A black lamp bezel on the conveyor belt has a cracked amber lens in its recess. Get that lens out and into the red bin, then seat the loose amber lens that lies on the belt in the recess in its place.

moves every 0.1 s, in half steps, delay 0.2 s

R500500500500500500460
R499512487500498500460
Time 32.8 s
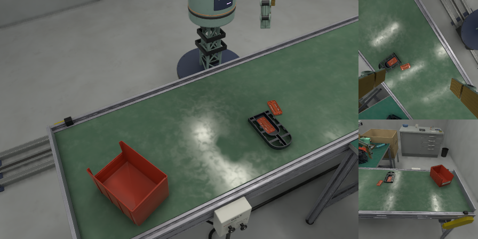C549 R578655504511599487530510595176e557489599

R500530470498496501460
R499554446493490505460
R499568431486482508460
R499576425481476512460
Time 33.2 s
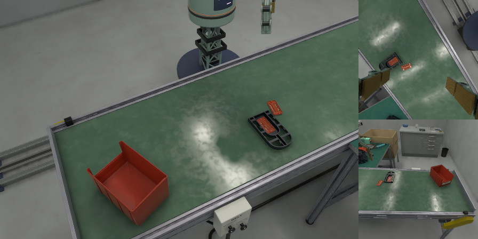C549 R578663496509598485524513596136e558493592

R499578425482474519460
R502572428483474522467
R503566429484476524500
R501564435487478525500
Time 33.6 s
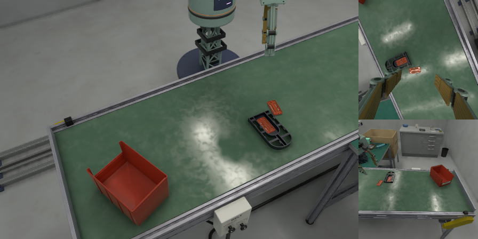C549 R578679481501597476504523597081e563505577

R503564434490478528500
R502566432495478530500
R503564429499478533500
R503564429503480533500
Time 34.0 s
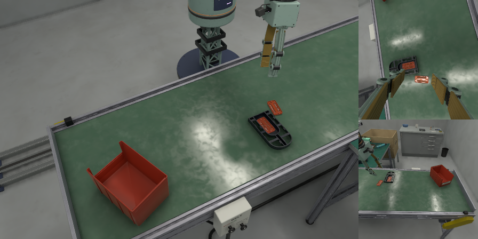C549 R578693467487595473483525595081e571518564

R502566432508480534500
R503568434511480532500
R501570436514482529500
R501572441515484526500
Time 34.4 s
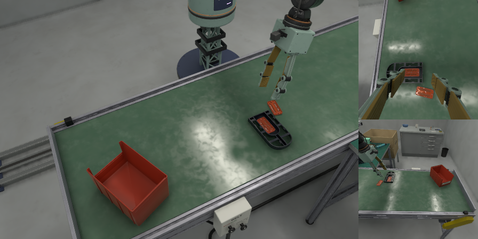C549 R579707453470593479465509593081e582539549

R500574452512488519500
R500568463505492511500
R498550479
R498530490
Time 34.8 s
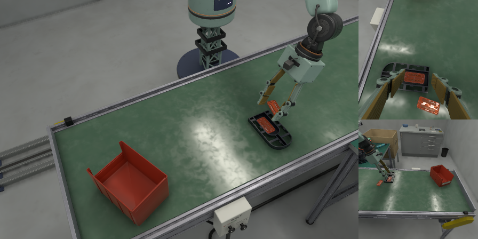C549 R579721445461591486458496591081e588561538

R499512498
hold
hold
hold
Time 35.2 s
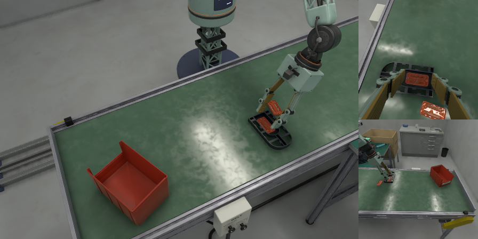C549 R579725443461591484457497590081e588565536

R502514499
R503526501
R500530500
R500520500
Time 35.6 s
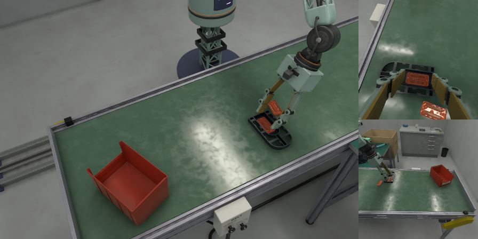C549 R579729444461591484457497590081e589566536

R500514500
R500516500
R500516500
R500514500
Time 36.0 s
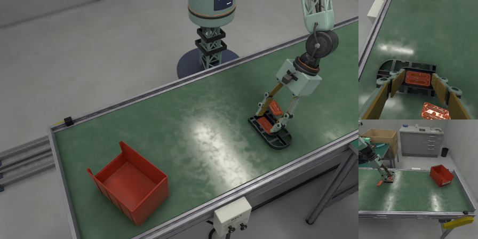C549 R579731444461591484457498590081e589569535

hold
hold
R500500500
R500500500500502500492
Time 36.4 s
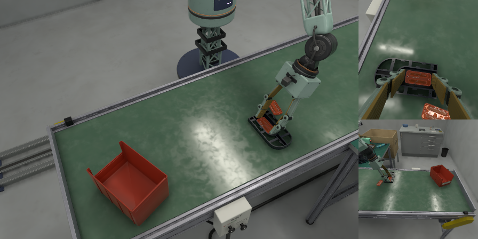C549 R579733444461591484457498590081e589570534

hold
hold
hold
hold
hold
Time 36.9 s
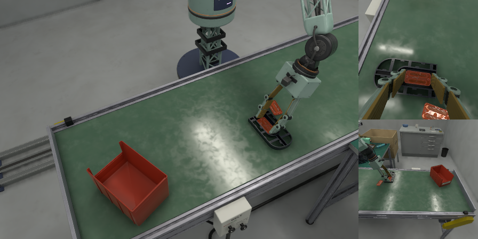C549 R579733444461591484458498591077e589570534

R499498498505500502500
R501496497510500504500
R501494497510500504500
R500492500
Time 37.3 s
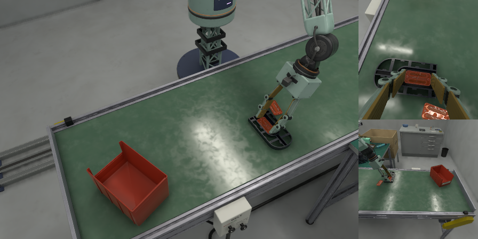C549 R579733443460591487458494591077e589572533

R500486500
R500478500
R500466500
R500458500
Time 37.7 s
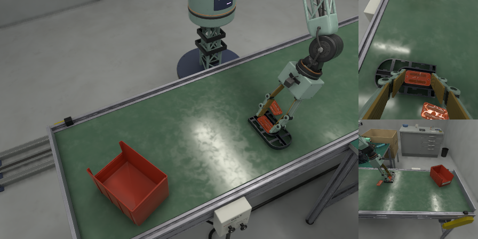C549 R579730443459590489458492590077e590571534

R500460500
R500474500
R500488500
hold
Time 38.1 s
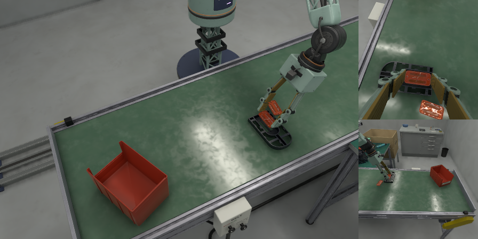C549 R579722443459590489458492590077e589566536

hold
hold
B500497500
B500486500
B500472500
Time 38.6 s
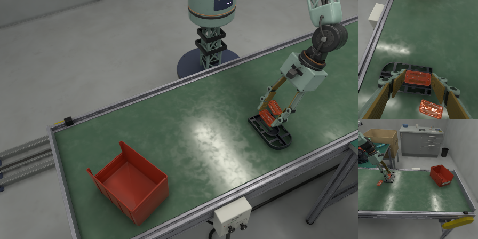C549 R579722443458590489458492590077e589566536

B500458500
B500449500
B500445500
B500445500
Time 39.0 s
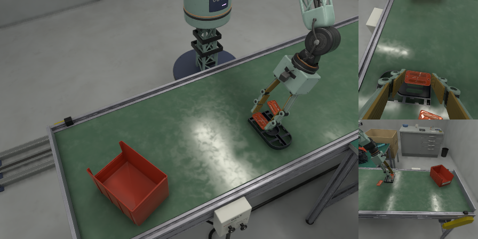C549 R565722437458590489458492590077e575566529

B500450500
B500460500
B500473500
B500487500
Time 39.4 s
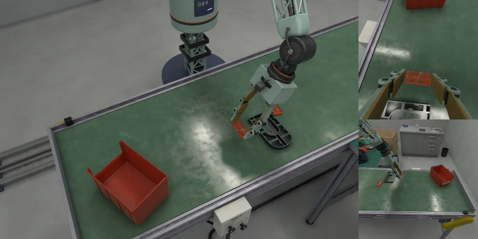C549 R547722428459591489458492590077e555566520

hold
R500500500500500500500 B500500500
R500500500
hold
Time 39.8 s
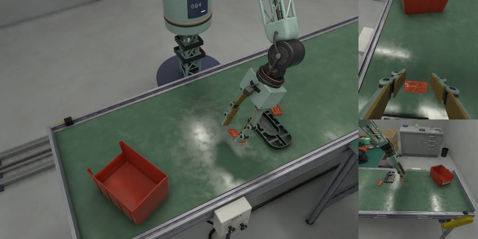C549 R543722426459591489458492590074e552566519

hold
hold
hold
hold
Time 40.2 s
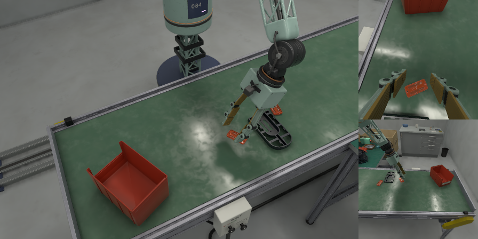C549 R542722426459591490458492590074e551566519

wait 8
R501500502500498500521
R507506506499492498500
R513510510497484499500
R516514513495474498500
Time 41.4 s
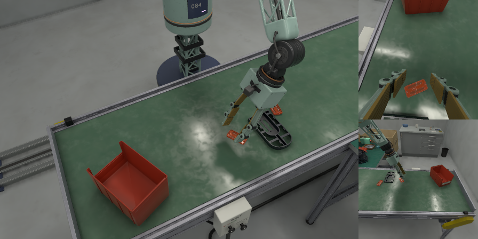C549 R543722426460591488456492589084e551565519

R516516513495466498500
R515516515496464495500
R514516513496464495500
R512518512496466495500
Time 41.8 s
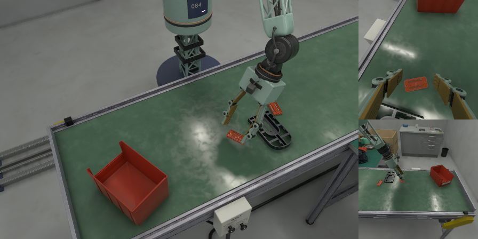C549 R546726429466591475434496575094e552559522

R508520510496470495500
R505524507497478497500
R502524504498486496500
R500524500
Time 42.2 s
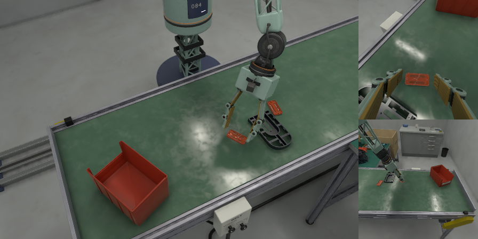C549 R548730431474590466421500561094e551556523

R498518501
R500510500500500500500
hold
hold
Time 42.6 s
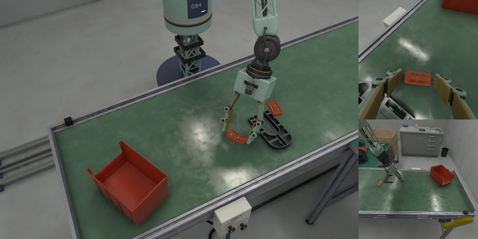C549 R548734431475591466420500560094e551558522

R500500500500500500479
hold
hold
hold
hold
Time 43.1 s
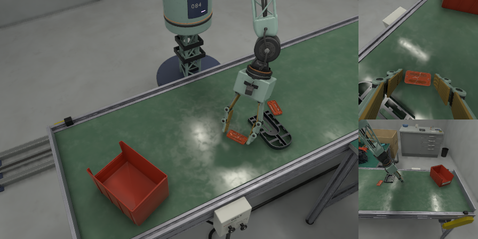C549 R548734431475591466420500560083e551558522

hold
R500498500
R500492500
R500484500
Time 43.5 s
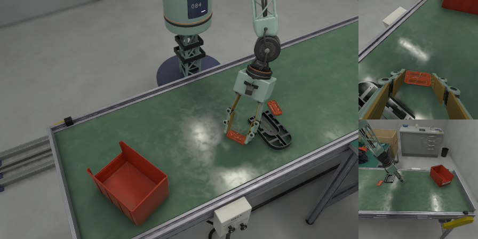C549 R548734431475591466420500560077e551558522

R500470500
R500460500
R501462502502500499500
R500476500
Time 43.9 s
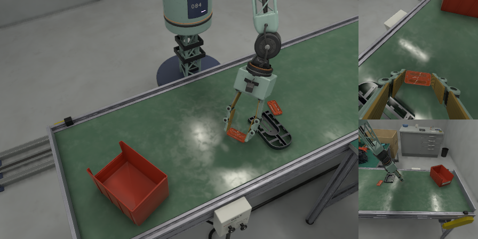C549 R548728431475590465420500560077e550554524

R499490498
hold
hold
hold
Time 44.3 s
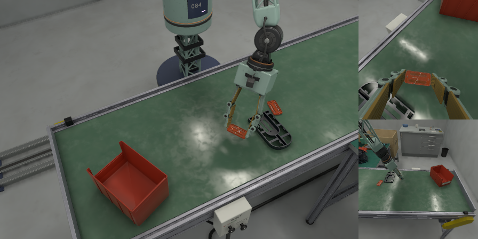C549 R548725431475591466420500560077e549552525

R486478493
R469458483
R445442471
R425442460500502500500
R413446452500504500500
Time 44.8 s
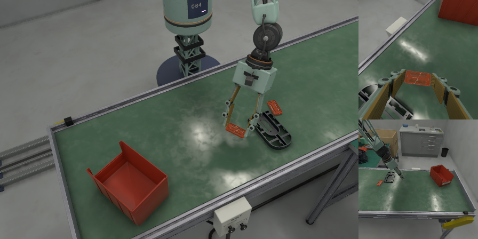C549 R544719429475591466420500560077e544547526

R410452451
R407464448498502501500
R404464447497504503500
R406466446
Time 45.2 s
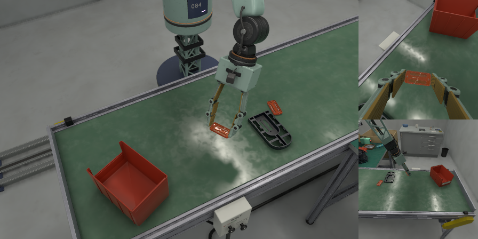C549 R525708419475591467421500561077e531544525

R407468448498502501500
R405468449498502501500
R404468447496504502500
R404470447
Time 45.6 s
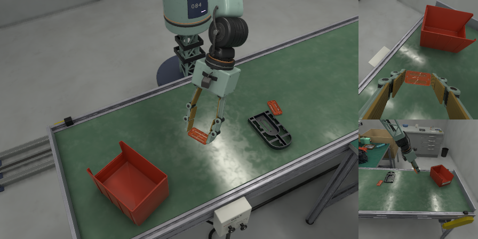C549 R505701408474591468422500563077e518546523

R404472447
R403476445498502501500
R402482443498504501500
R402494443497504503500
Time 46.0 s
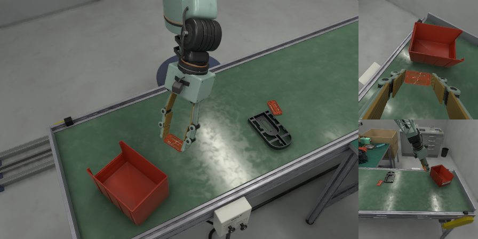C549 R485694397474591468423500564077e506551520

R402506443
R406526446494502502500
R411546448494502502500
R426570453
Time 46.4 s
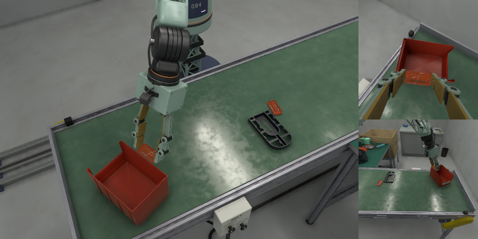C549 R462695384473592470425500566077e494564514

R442588461
R462602471
R476606480
R488598488
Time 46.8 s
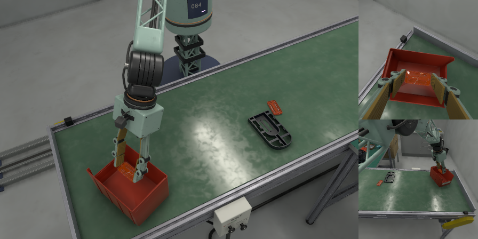C549 R450709376473592470425500566077e487585507

R494584490
R498562494
R500540496
R502516499
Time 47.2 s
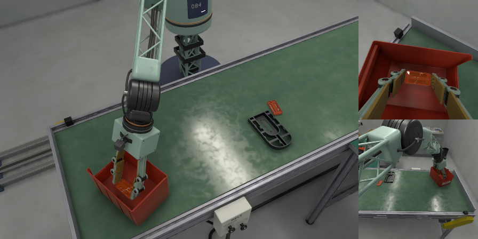C549 R447728373472591469425500566077e485599504

hold
hold
R500500500
R500502500502500499510
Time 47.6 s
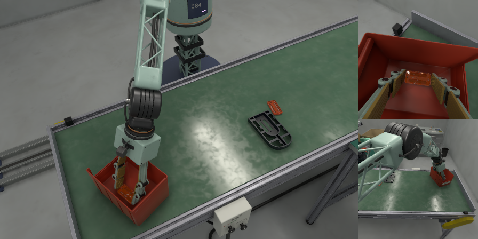C549 R447732373472590468425500566077e485600503

R500500500502500499509
R500500500500500500500
hold
hold
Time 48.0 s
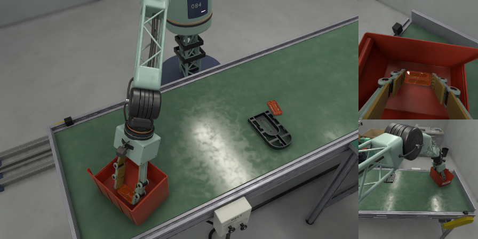C549 R447732373472591469425500566086e485601503

hold
R502474504
R505446507
R508412510
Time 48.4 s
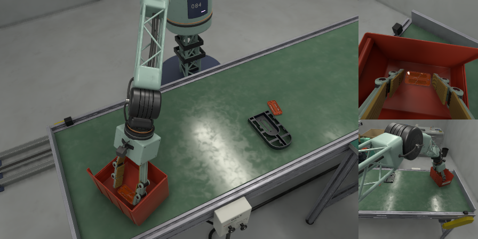C549 R447729373472590468425500566086e485599504

R513402514
R522398521
R535400526
R552416537
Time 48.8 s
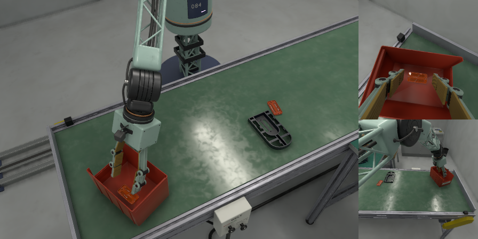C549 R451708377472590467425501566086e487581508

R568432547504504500500
R580450555503506501500
R587468557503508501500
R590484560504512500500
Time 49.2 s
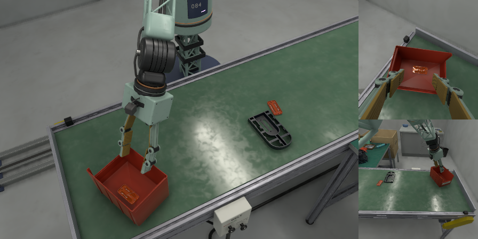C549 R463695385471590467426501567086e496561515

R595496560504514498500
R595504560504514500500
R593508561503514501500
R594516558503514501500
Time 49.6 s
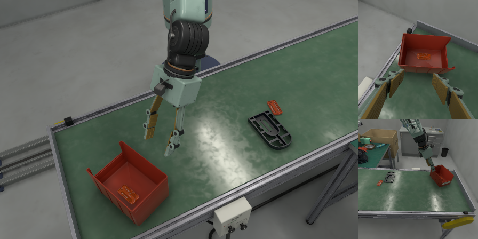C549 R482693398468590469432501573086e509549520

R594520558503516501500
R594520558504516500500
R592522559504514500508
R592520559503514501500
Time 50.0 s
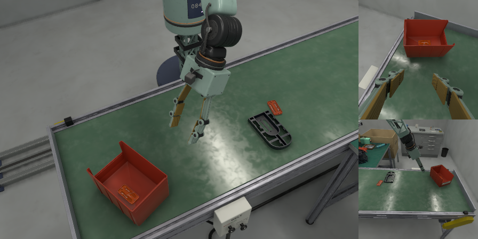C549 R504697412464589473441501581086e523545524

R592522559502514499500
R594520558502514499500
R592518559503514501500
R594520558503516501500
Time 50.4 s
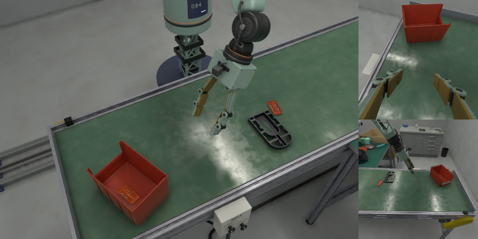C549 R521701423461589475448501585094e537544527

R591520557503516501500
R591520557503514501500
R594520558502514499500
R595520560502514499500
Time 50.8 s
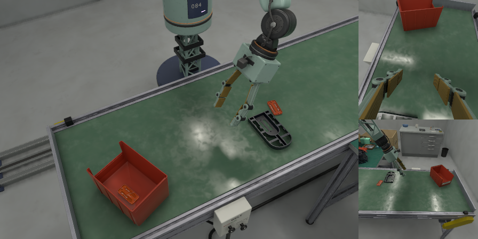C549 R541704435457588479457500590094e551545530

R591520557503514501500
R591522557503514501500
R593522556502514499500
R591520557502514499500
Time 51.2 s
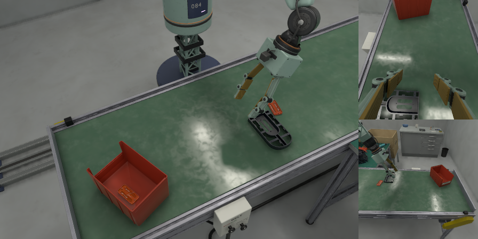C549 R561709447455588484467500594094e566548534

R591520557503514501500
R589528558503510501500
R586536555502508499500
R569542545
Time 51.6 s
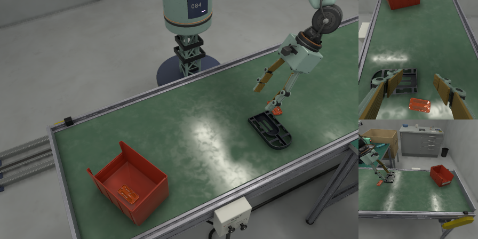C549 R580713460452587488475500597094e580552538

R551546533
R527542519
R512530508
R503516501
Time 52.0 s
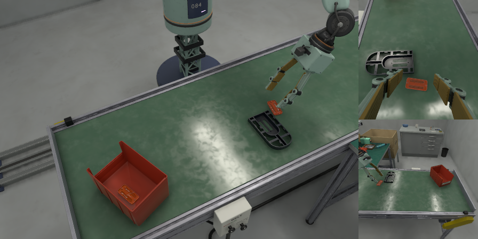C549 R592722467452587489477500597094e589559540

hold
R500500500
hold
R500500500500500500489
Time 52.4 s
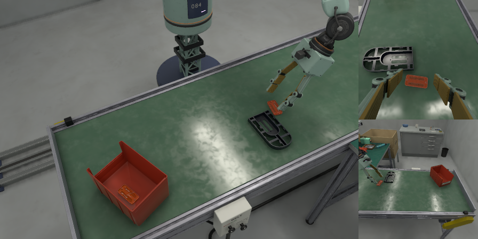C549 R592724467453587489477499597094e590560540

hold
hold
hold
R500504500
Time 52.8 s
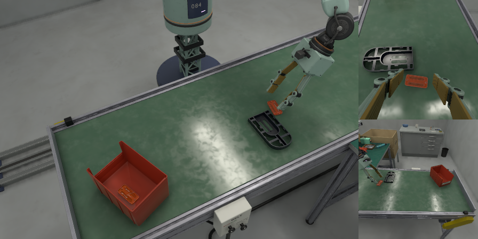C549 R592724467453587489477499597083e590560540

R499516498
R500530496
R501534497
R502530499
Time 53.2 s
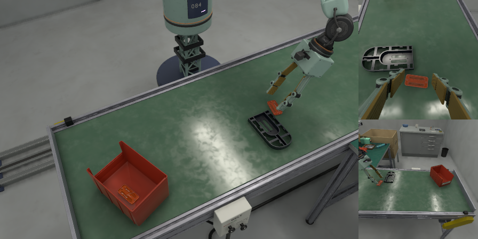C549 R592728467453587490477499597083e590563538

R500522500
R500514500
R500506500
hold
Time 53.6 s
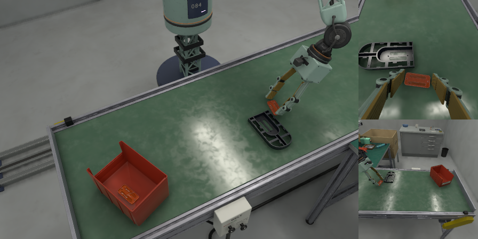C549 R592733467452587490477499597083e591567537

hold
R500500500500500500489
hold
R500500500
hold
